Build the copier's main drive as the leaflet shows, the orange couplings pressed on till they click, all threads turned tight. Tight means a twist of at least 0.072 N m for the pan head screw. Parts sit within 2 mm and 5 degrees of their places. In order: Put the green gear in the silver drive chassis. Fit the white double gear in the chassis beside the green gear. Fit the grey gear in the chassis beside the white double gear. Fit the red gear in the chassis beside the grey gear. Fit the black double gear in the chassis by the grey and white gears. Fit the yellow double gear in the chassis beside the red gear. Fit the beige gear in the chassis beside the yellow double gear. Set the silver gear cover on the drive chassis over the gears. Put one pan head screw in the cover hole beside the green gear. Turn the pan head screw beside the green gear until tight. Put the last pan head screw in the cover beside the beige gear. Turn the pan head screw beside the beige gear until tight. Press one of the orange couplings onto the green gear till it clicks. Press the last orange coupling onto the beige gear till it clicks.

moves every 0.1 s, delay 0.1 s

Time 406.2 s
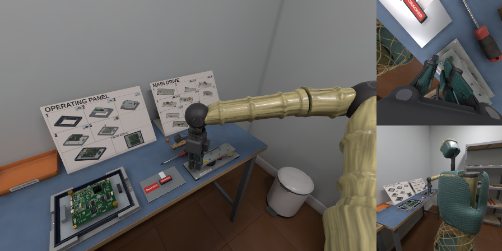C536 R509638368501600499542501591015e626559354 E480535

R504501498500509499500e504502498
R502504499500505499500
R502507499
R501509499
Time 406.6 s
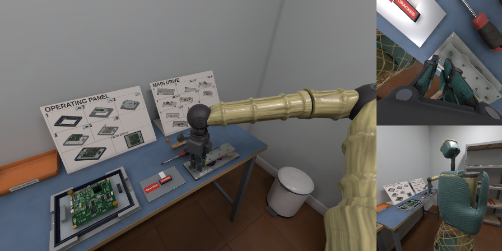C536 R511639368501600499552500585015e628560353 E480535

R500509499
R499505500
hold
hold
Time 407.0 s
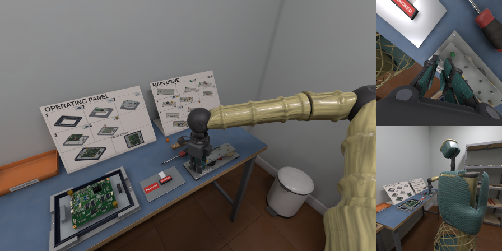C536 R511642368501600499552500585015e628561354 E480535

hold
R499501500500500500485
R499501500500502500500
R500501500500513500500
R500501500500527500500
